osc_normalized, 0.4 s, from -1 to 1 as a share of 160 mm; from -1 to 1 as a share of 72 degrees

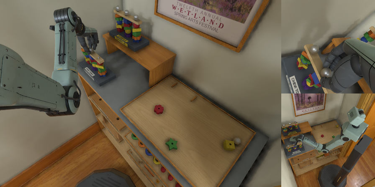R 637 277 176, 2 -1 -100, 99 17 2, 26, tips 19 34 148, 31 78 150, 8 79 150, -13 50 70. Base. Camera 55 -283 678, 59 25 -76, 39 -92 0

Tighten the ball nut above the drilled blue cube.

[0.003, -0.005, -0.011, 0.004, 0.001, 0.337, 0.52, 0.000, 0.000, 0.000, 0.000, 0.000, 0.000, 0.000, 0.006, 0.000, 0.000, -0.005, 0.041, 0.000, 0.000, 0.000]
